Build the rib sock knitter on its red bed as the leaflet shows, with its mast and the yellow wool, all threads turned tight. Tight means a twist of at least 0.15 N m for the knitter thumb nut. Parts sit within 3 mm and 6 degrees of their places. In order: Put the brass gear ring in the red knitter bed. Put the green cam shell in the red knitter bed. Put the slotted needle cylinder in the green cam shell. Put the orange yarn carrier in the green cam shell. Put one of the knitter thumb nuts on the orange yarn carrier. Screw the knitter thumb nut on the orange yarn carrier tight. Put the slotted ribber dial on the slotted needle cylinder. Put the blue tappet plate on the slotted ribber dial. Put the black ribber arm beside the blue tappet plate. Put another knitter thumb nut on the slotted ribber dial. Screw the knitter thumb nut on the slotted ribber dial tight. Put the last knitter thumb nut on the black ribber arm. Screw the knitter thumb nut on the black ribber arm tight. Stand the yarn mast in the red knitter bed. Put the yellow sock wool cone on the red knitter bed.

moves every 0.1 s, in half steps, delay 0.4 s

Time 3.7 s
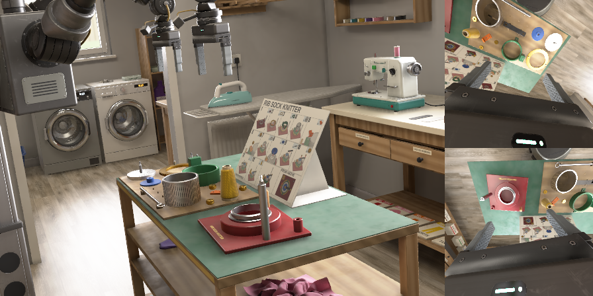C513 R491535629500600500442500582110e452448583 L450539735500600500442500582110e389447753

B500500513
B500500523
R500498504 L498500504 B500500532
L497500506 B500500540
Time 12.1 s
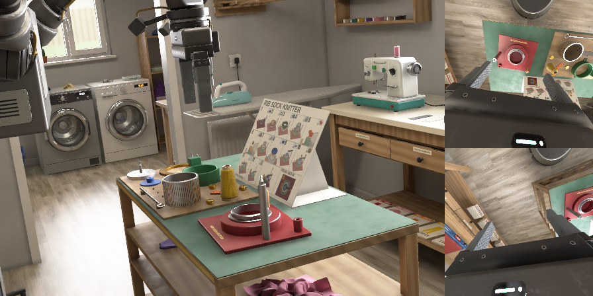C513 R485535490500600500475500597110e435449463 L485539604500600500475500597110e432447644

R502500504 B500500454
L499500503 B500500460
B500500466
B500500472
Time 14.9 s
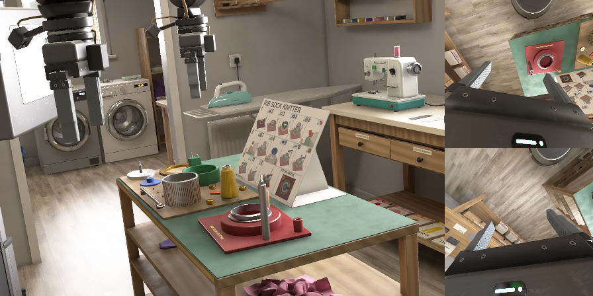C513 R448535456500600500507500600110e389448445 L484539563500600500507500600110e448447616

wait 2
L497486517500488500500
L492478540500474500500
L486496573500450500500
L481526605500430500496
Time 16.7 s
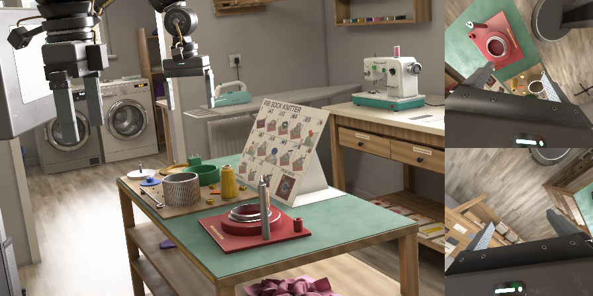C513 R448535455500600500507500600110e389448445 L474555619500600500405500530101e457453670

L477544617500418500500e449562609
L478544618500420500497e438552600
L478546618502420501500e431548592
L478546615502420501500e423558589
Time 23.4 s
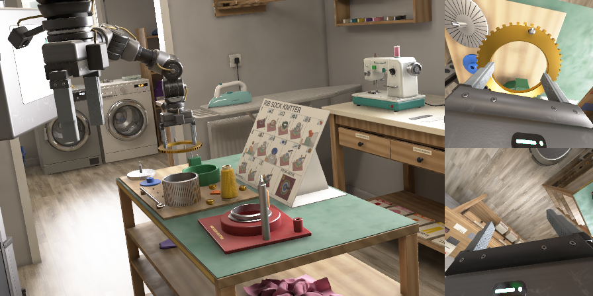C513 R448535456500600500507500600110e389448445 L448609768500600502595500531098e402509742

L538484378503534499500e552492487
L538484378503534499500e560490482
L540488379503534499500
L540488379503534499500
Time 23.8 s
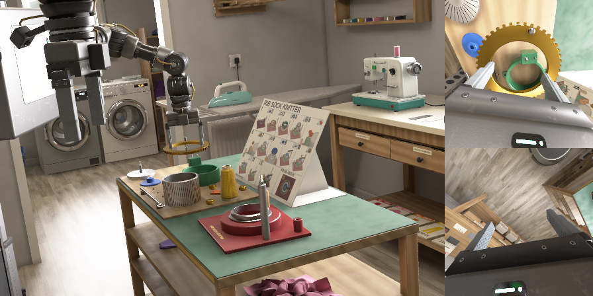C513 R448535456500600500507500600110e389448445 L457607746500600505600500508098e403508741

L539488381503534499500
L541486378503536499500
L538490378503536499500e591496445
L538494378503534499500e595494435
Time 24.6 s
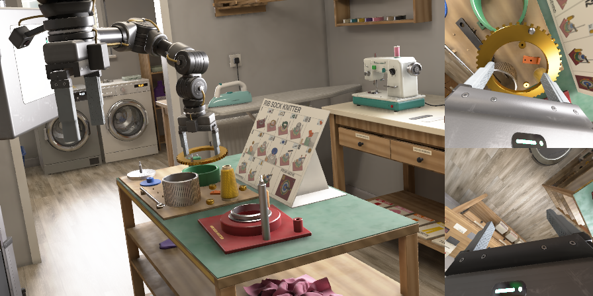C513 R448535456500600500507500600110e389448445 L473604696504600509592500460098e433506728

L539504381502534497500
L541506378502534497500e569504392
L538510378502534497500
L539512381502534497500
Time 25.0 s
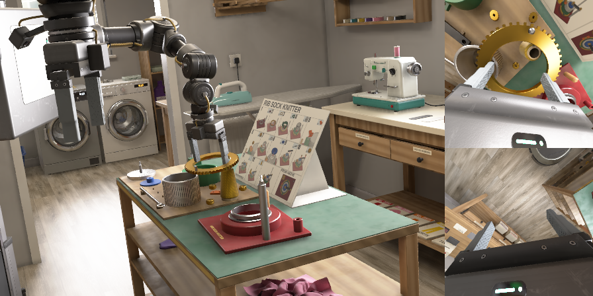C513 R448535456500600500507500600110e389448445 L481606672507599510579500439098e451508712

L537512380502534497500
L538512383502532497500
L537514384500532496500
L533512398500528496500
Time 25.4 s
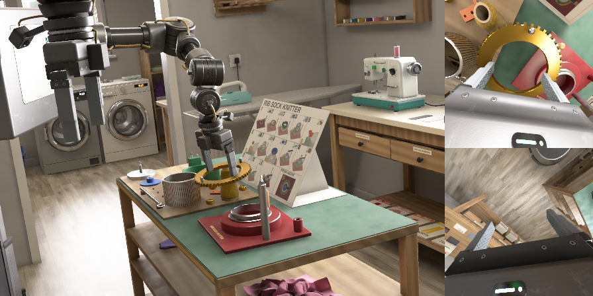C513 R448535456500600500507500600110e389448445 L489608648512599509562500422098e465510691

L526510418500524496500e512504421
L514510453
L506510483501504498500
L500508500
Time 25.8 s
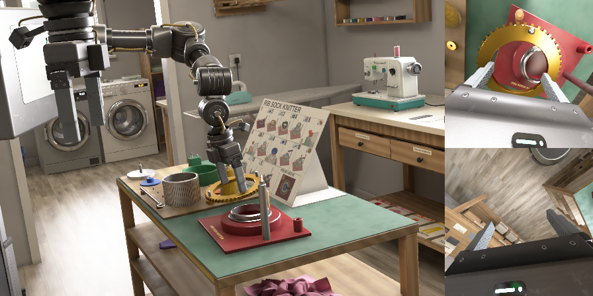C513 R448535456500600500507500600110e389448445 L497613624515599507542500409098e472514669

L499504502498500499500
hold
L499496502
hold
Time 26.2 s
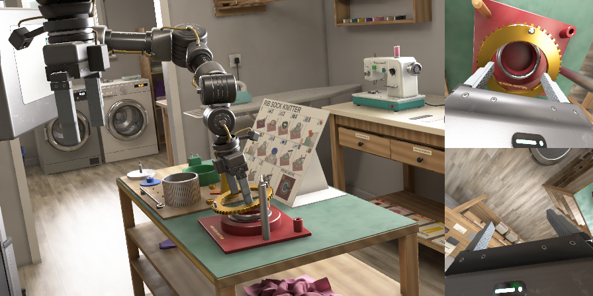C513 R448535455500600500507500600110e389448445 L501616612517598506532501405098e474516657

hold
hold
hold
hold
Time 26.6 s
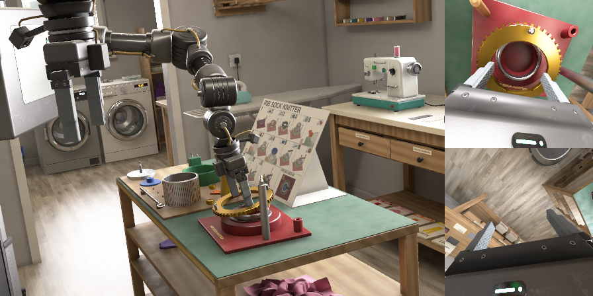C513 R448535456500600500507500600110e389448445 L501617612518598505532500405098e474517657

hold
hold
hold
hold
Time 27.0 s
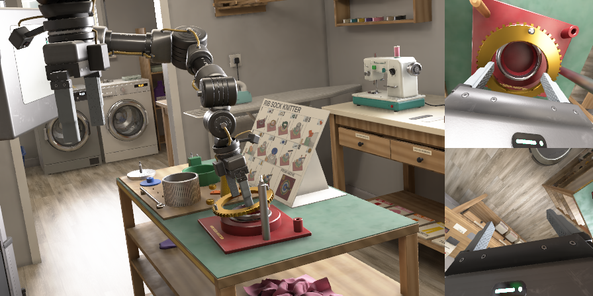C513 R448535456500600500507500600110e389448445 L501617612518598506532500405098e474517658

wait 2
L496506500
L493518500
L492526502
L497524501
L498518499
L498512499500500500490
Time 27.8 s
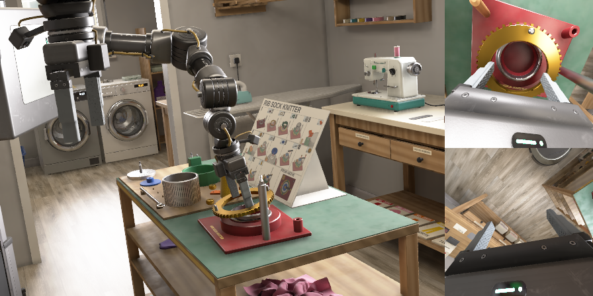C513 R448535456500600500507500600110e389448445 L501619612518598506532500405098e474518658

L498502499500500500490
L497500501500500500490
L497500501501500498490
L500502500501500498492
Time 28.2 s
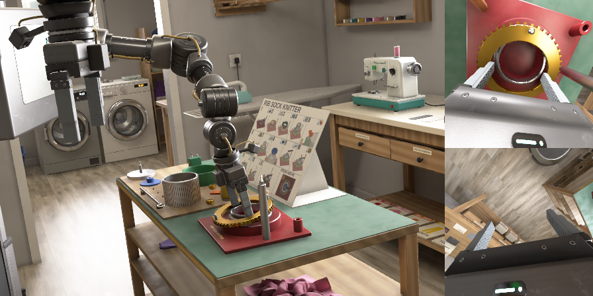C513 R448535456500600500507500600110e389448445 L500624612518598506532500405098e473522657

hold
L502502501500498500474
L505492503
L516482505499500502472
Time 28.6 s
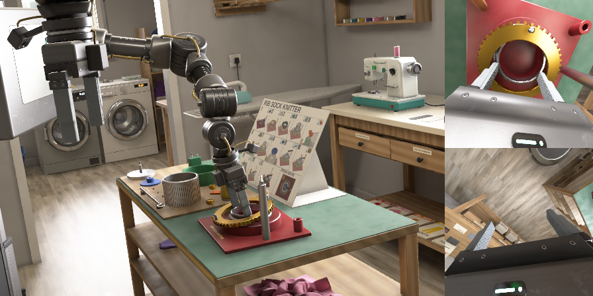C513 R448535455500600500507500600110e389448445 L500624612518598506532499405081e473522657

L535480512
L551486519500500500484
L561490523
L560492520
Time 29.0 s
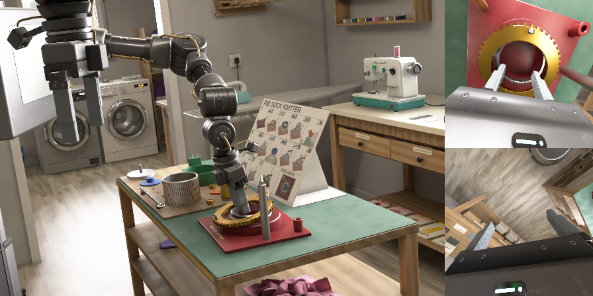C513 R448535455500600500507500600110e389448445 L501623612518598506532500405047e473522657

L552494515
L538498511
L521498508
hold
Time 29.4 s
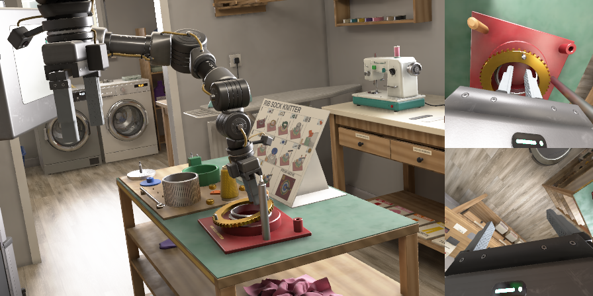C513 R448535456500600500507500600110e389448445 L511620616518598506532500405024e474519657

hold
L500500500500500500476
hold
hold
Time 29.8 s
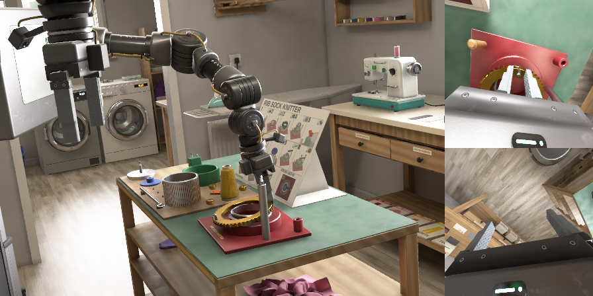C513 R448535455500600500507500600110e389448445 L518620618518598506532500405024e474519655

hold
hold
hold
hold
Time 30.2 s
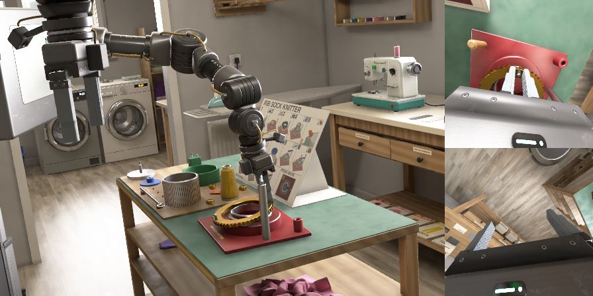C513 R448535456500600500507500600110e389448445 L518620618518598506532500405009e474519655

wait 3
L497500501
hold
hold
L503498502502500497500
L511496504503500495500
L519496507502500497500
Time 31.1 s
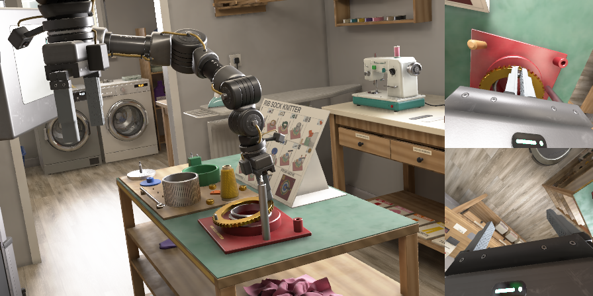C513 R448535455500600500507500600110e389448445 L518620618518598506532500405007e474519655

L521498508500500500500
L519504507498500503500
L516508505496500507500
L512510503497500510500
L508512502497500510500
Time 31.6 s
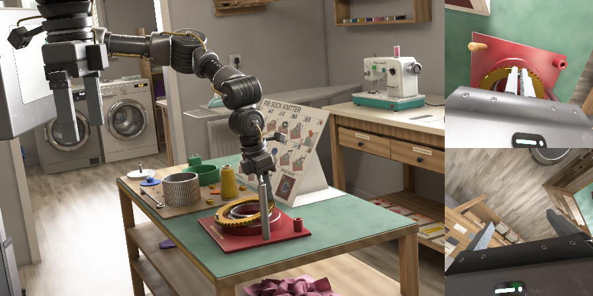C513 R448535455500600500507500600110e389448445 L520620619519598507532500405007e474519654

L503512502497500510500
L503512502498500508500
L502512501499500509500
L502512501499500509500
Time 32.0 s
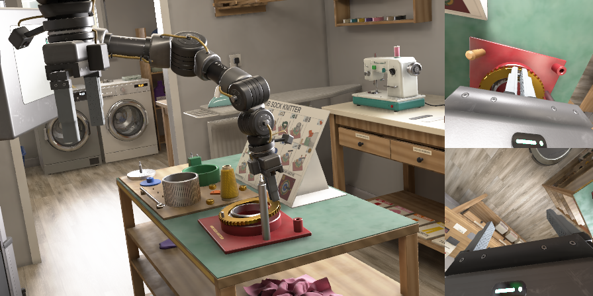C513 R448535456500600500507500600110e389448445 L523622620513599504532500405007e473521651

L499512502498500508500
L498510499497500505500
L497510501
hold
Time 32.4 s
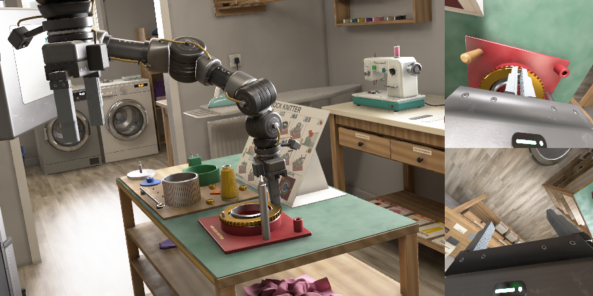C513 R448535455500600500507500600110e389448445 L523625620506600502532500405007e473525645

hold
L497510501499500502512
hold
hold
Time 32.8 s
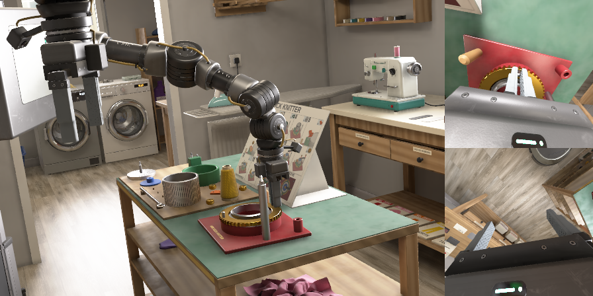C513 R448535455500600500507500600110e389448445 L523626620502600500532500405007e472527641

L499506502
L499500502
L499476502
L498450508500498500505
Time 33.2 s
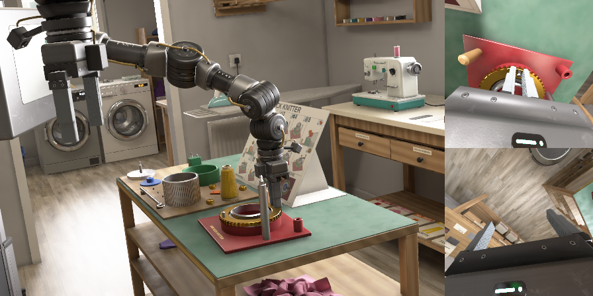C513 R448535455500600500507500600110e389448445 L523626620502600500532500405019e472528641

L483442536500494500500
L464456567500492500506
L452466595500488500500e496458635
L448470606499486502506
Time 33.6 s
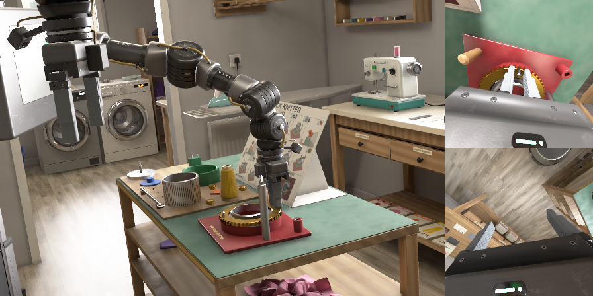C513 R448535455500600500507500600110e389448445 L523625620501600500532500405019e472526642

L446474610499486502500
L446474610499486502506
L446474610501486503500
L446474610501486503506
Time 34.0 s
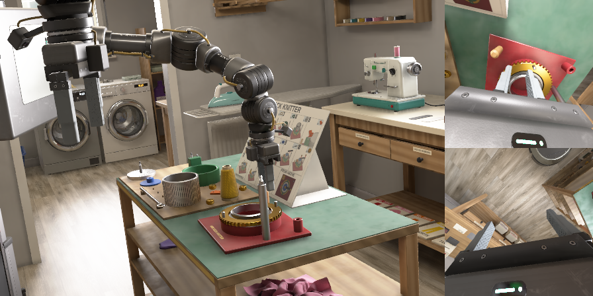C513 R448535455500600500507500600110e389448445 L518615631502600501537500407030e473517663

L444478609499486502500
L445482612499486502506
L446490610499486502500
L446498610500484500506e436488580
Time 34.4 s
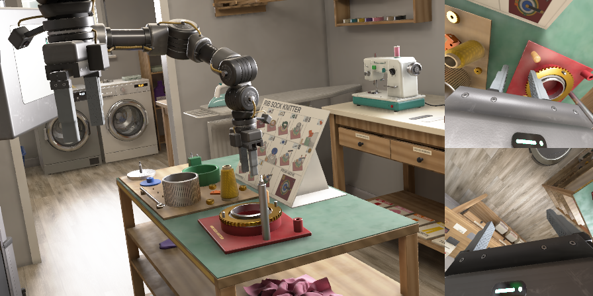C513 R448535456500600500507500600110e389448445 L507609654501600500546500411042e466511689

L446504610500484500500
L446506610500486500506
L446512610501486503500
L446516610501486503506
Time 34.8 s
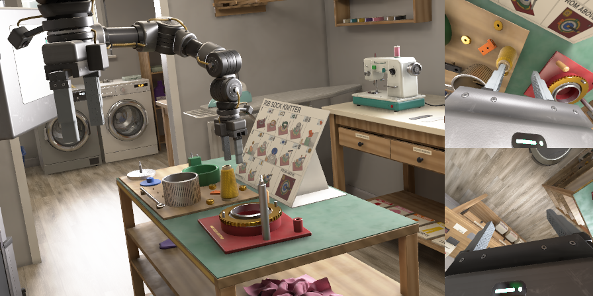C513 R448535456500600500507500600110e389448445 L494606679501600500556500417060e450508714

L446520610500486500500
L446520610500486500506
L447520608500486500500
L451518601500486500503
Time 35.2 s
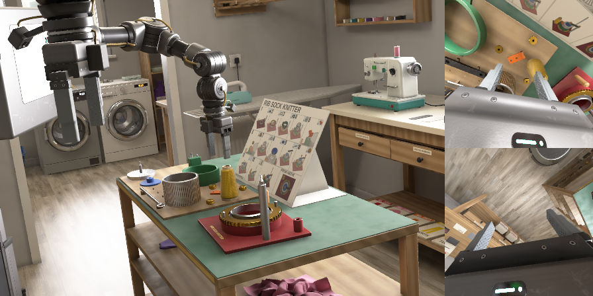C513 R448535455500600500507500600110e389448445 L484607699500600500563500423066e438507724

L458516586500488500500
L469514563502492501500
L482516538
L492518516500498500500
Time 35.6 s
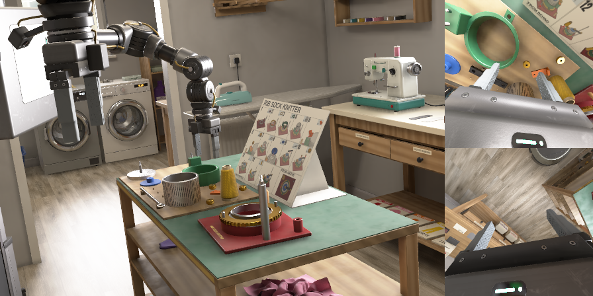C513 R448535456500600500507500600110e389448445 L474611721500600500571500429078e424509734

L498514503
L500508500
hold
hold
